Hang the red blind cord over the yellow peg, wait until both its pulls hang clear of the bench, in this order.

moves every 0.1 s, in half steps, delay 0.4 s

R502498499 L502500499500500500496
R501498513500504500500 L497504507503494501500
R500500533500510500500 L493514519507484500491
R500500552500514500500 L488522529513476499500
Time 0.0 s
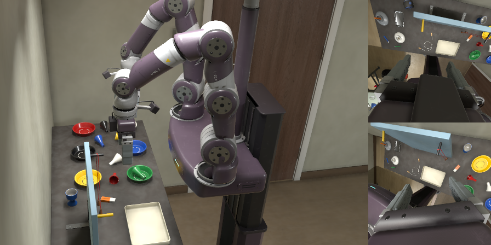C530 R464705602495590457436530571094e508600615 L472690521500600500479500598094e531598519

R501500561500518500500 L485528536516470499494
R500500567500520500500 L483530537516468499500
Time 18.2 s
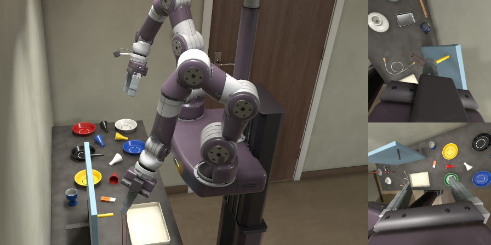C530 R462705645477590463472531591094e505602631 L471733505458586472411465528000e519618520

hold
hold
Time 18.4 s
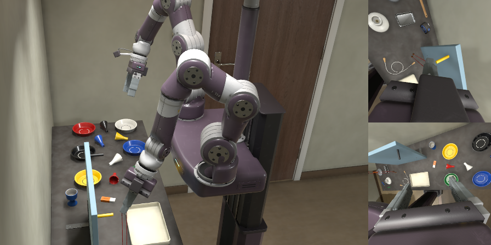C530 R462705645477590463472531591094e505602631 L471733505458586472411465528000e519618520

hold
hold
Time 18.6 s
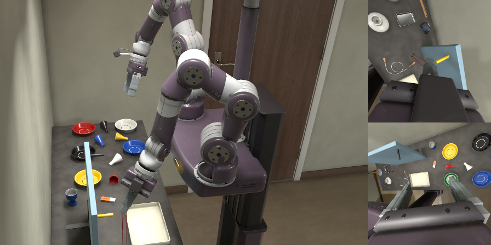C530 R462705645477590463472531591094e505602631 L471733505458586472411465528000e519618520

hold
hold
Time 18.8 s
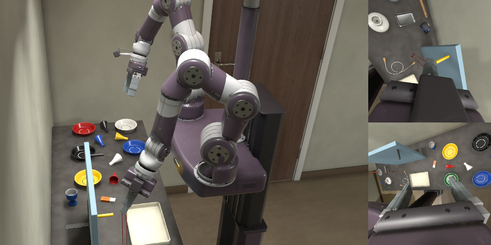C530 R462705645477590463472531591094e505602631 L471733505458586472411465528000e519618520

hold
hold
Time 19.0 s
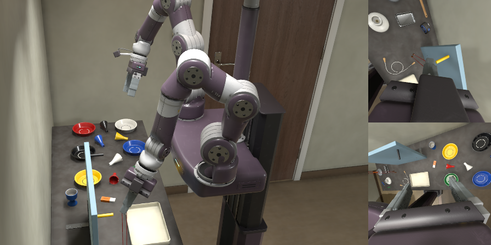C530 R462705645477590463472531591094e505602631 L471733505458586472411465528000e519618520

hold
hold
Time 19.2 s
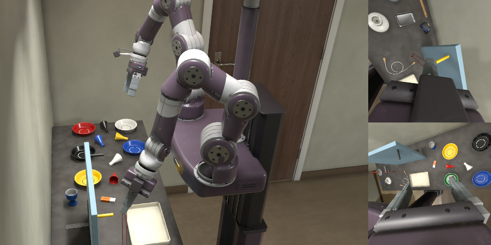C530 R462705645477590463472531591094e505602631 L471733505458586472411465528000e519618520

hold
hold
